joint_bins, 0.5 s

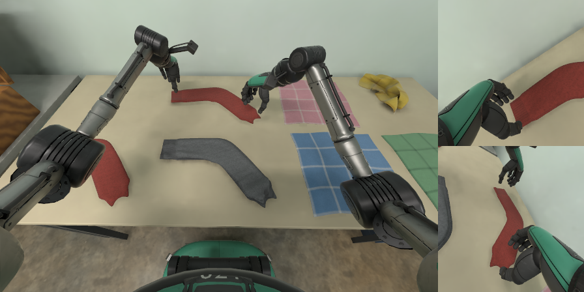R joints 48 21 -23 92 44 -83 -15, 597 -120 851, -1 0 -100, 74 67 -1, 48, tips 15 15 125, 21 78 125, 4 79 125, -12 79 122, -27 81 109. L joints 66 16 -36 64 22 -75 29, 717 170 852, -1 0 -100, -99 -10 1, 49, tips 15 -15 124, 21 -79 125, 4 -79 125, -12 -79 122, -27 -81 110. Torso joints 201. Base. Head 0 45. Camera 156 0 1237, 57 0 -82, 0 -100 0

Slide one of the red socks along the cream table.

131 119 122 98 124 149 115 128 128 128 128 128 128 128 128 128 128 128 128 128 128 128 128 130 117 125 95 124 153 124 129 128 128 128 128 128 128 128 128 128 128 128 128 128 128 128 128 128 128 128 128 128
